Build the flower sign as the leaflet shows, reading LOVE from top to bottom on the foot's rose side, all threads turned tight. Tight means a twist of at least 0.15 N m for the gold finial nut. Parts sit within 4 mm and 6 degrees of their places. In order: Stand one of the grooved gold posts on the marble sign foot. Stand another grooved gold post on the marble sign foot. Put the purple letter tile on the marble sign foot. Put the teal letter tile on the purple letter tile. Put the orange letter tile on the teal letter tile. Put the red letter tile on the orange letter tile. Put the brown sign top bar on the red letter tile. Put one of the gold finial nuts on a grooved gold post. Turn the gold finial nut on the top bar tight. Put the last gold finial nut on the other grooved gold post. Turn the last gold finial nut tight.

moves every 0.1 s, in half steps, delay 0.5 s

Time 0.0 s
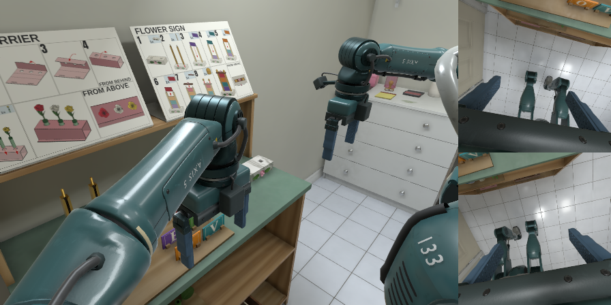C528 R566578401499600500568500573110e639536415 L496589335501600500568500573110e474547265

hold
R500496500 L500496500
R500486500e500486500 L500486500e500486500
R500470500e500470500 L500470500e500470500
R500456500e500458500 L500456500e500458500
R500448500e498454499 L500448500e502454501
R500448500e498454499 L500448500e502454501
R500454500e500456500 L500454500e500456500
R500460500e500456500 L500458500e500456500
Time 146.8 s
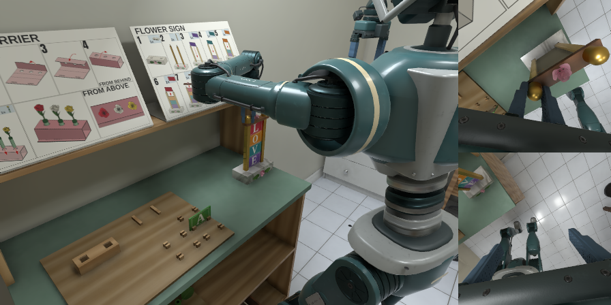C528 R612545493499600501589500545110e685503481 L519599494501600500600499493024e489546426

hold
L500498500
L500486500
L500468500
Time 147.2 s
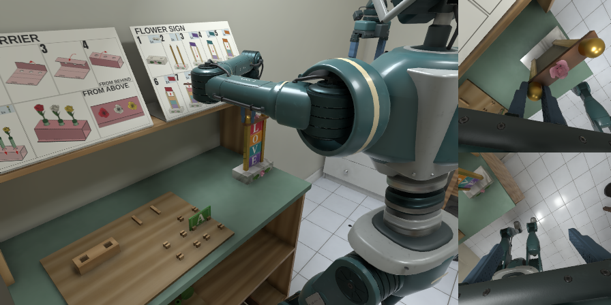C528 R612545493499600501589500545110e685503481 L519599494501600500599499486028e489546426

L503446495
L508434486
L520444461
L531464433
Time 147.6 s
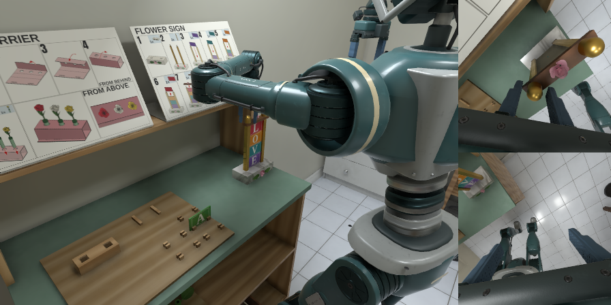C528 R612545493499600501589500545110e685503481 L519599494501600500599499486040e489546426

L539480416
L541486413
L541488420e479490468
L535492430e484490472
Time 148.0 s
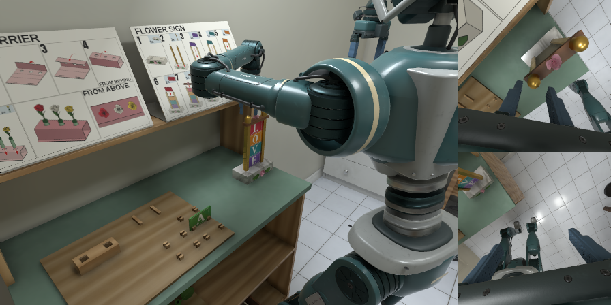C528 R612545493499600501589500545110e685503481 L519591494501600500599499486040e488541425

L526494446
L518496464
L509498484
L503500495
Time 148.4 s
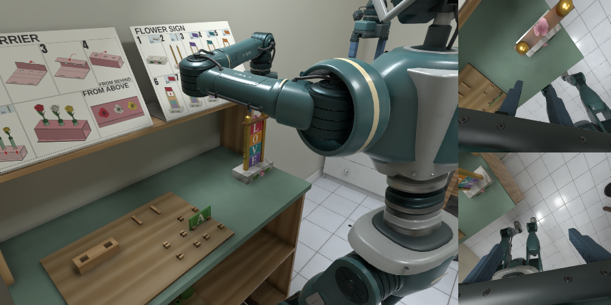C528 R612545493499600501589500545110e686503481 L527583477500600500599500486040e483539418

hold
hold
hold
hold
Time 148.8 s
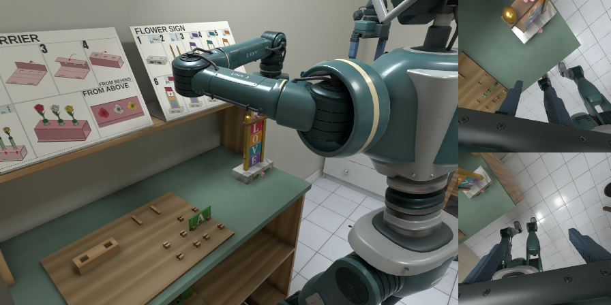C528 R612545493499600501589500545110e685504481 L532581466500600500599500486040e480538413

hold
hold
hold
hold
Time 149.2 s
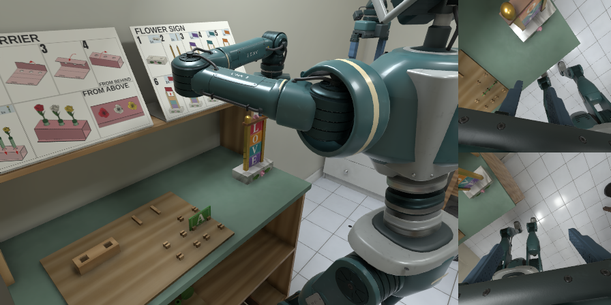C528 R612545493499600501589500545110e685504481 L533581465500600500599500486040e480538413

hold
hold
hold
hold
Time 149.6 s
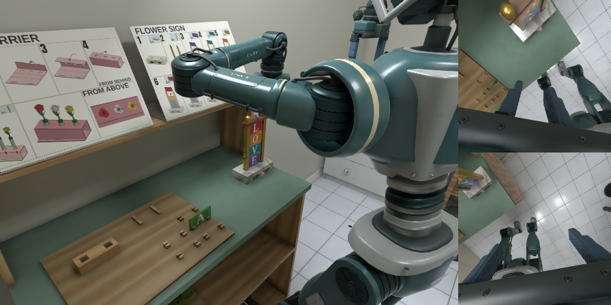C528 R612545493499600501589500545110e685504481 L533581465500600499599500486040e480538413

done
